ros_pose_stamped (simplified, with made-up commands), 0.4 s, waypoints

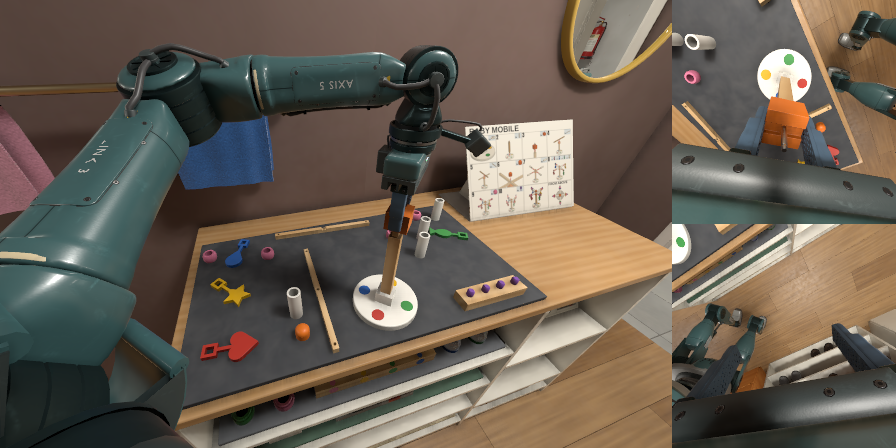R 399 -287 1200, 7 4 -100, 50 -86 0, 110. L 476 117 1083, 0 1 -100, -100 -4 0, 40. Base. Head 28 36. Camera 107 41 1326, 72 38 -58, 47 -88 0
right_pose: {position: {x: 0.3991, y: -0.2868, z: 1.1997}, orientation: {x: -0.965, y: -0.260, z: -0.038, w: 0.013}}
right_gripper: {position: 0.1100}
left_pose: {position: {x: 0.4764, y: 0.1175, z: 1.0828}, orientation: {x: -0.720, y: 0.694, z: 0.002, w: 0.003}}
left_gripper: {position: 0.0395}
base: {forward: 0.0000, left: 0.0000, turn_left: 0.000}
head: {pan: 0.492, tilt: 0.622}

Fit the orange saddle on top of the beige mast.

left_pose: {position: {x: 0.4764, y: 0.1174, z: 1.0642}, orientation: {x: -0.720, y: 0.694, z: 0.003, w: 0.003}}
left_gripper: {position: 0.0000}
base: {forward: -0.0001, left: -0.0002, turn_left: 0.000}
head: {pan: 0.489, tilt: 0.622}
